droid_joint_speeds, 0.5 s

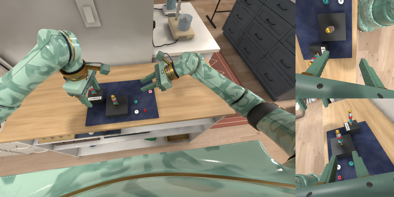R joints 35 32 -44 102 -117 71 -67, 437 -36 179, 8 82 -57, 100 -8 2, 34. L joints 54 36 -54 119 128 -150 -156, 382 167 218, -1 1 -100, -96 27 1, 70. Torso joints 448. Base. Camera 101 -9 620, 51 -7 -86, -13 -99 0

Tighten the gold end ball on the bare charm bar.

done
